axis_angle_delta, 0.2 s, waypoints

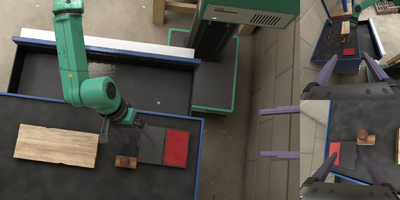R 484 -246 1023, 37 44 -82, 0 -88 -47, 80. L 448 35 1245, 7 -76 -64, -100 -5 -4, 80. Camera 551 -208 1955, -20 -2 -98, -13 99 0

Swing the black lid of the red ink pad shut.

right position: -0.1 0.1 0.1
left position: 0.0 0.0 0.0; rotation: -0.56 -0.83 -0.05 0.1
